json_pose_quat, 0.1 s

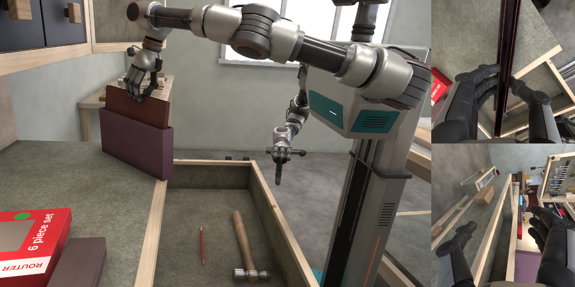R 240 -16 888, 28 93 -21, 7 20 98, 95, tips 0 -57 145, 23 55 147, 0 55 147, -23 55 147. L 730 -22 1133, 25 0 -97, -67 -72 -17, 10, tips 0 14 144, 23 -13 146, 0 -14 146, -23 -14 146. Camera 585 941 1337, -10 -93 -35, -99 9 6
{"right": {"position": [0.240, -0.016, 0.888], "rotation": [0.090, 0.118, 0.770, 0.620], "gripper": 0.095, "thumb": [0.000, -0.057, 0.145], "index": [0.023, 0.055, 0.147], "middle": [0.000, 0.055, 0.147], "ring": [-0.023, 0.055, 0.147]}, "left": {"position": [0.730, -0.022, 1.133], "rotation": [0.045, -0.921, 0.370, -0.117], "gripper": 0.010, "thumb": [0.000, 0.014, 0.144], "index": [0.023, -0.013, 0.146], "middle": [0.000, -0.014, 0.146], "ring": [-0.023, -0.014, 0.146]}}

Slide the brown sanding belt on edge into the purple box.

{"right": {"position": [0.229, -0.016, 0.843], "rotation": [0.094, 0.119, 0.771, 0.618], "gripper": 0.079, "thumb": [0.000, -0.052, 0.145], "index": [0.023, 0.044, 0.147], "middle": [0.000, 0.043, 0.147], "ring": [-0.023, 0.043, 0.147]}, "left": {"position": [0.733, -0.018, 1.103], "rotation": [0.022, -0.923, 0.369, -0.107], "gripper": 0.000, "thumb": [0.000, -0.007, 0.133], "index": [0.023, -0.002, 0.141], "middle": [0.000, -0.002, 0.141], "ring": [-0.023, -0.002, 0.141]}}
